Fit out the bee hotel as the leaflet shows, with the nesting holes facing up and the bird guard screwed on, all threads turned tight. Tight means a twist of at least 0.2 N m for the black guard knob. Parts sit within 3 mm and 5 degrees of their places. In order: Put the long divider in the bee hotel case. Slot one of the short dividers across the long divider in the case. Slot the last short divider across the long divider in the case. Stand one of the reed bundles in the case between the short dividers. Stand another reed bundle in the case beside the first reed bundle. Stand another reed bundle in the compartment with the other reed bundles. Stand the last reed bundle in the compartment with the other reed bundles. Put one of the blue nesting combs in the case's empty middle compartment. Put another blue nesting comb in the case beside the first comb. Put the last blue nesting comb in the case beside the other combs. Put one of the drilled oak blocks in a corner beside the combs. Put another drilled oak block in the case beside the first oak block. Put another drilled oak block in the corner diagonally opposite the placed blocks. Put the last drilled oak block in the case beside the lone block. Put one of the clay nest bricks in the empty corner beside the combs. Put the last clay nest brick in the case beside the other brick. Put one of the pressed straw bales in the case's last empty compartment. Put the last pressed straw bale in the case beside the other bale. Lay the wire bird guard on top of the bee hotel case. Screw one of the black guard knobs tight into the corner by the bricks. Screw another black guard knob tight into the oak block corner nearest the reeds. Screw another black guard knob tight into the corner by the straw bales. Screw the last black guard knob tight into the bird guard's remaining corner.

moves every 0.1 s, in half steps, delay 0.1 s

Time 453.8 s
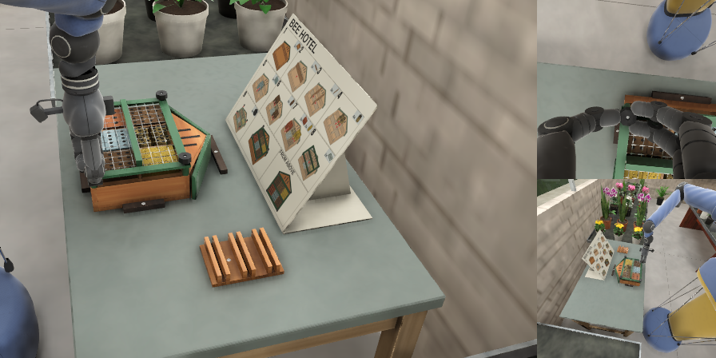C537 R428666471501600499470501595012t500481658i515516659m485515659e405530378

R497496505500568498500e500496498
R497496505500568500500
R497496505500566500500
R497496505500566498500
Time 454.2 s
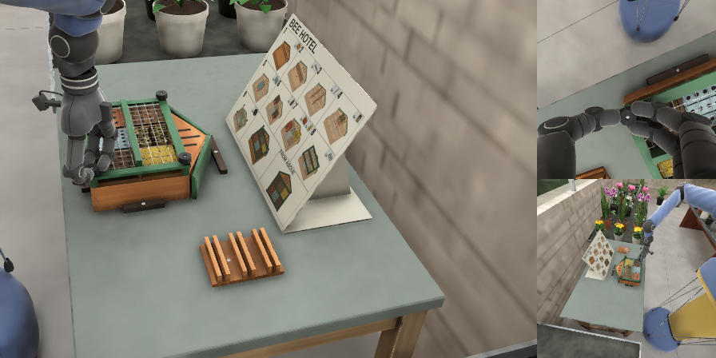C537 R428666471501600499522501598012t500481658i515516659m485515659e405530378

R497496505500568498500
R497496505500570498500
R499496504500568498500
R499496504500568498500e502494500
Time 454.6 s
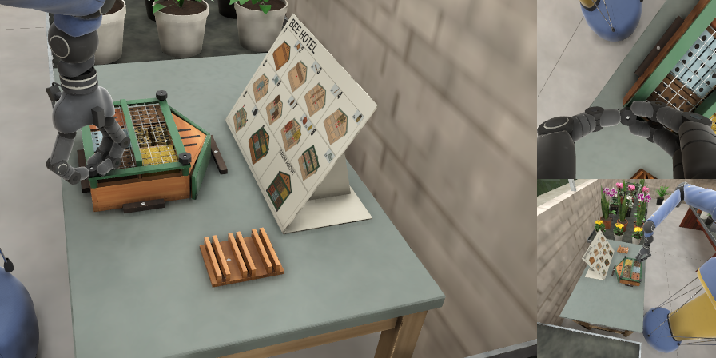C537 R428666471501600499567500575012t500481658i515515659m485515659e405531377

R499496504500568498500
R499496504500568500500
R499496504500568500500
R501496504500568498500
